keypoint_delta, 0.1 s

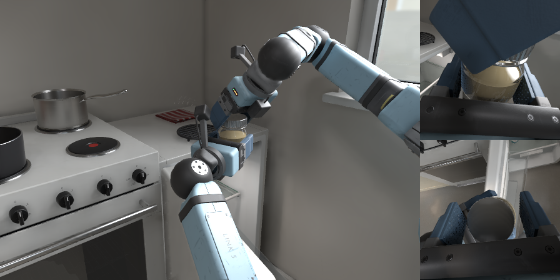R 47 200 686, -45 76 46, 77 7 64, 75. L 53 255 684, 49 -11 86, 87 0 -50, 64. Camera 1285, 0 35 94, 100 -1 0

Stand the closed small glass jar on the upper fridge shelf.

R510511495485481505475475517 L500500500492500504508500496
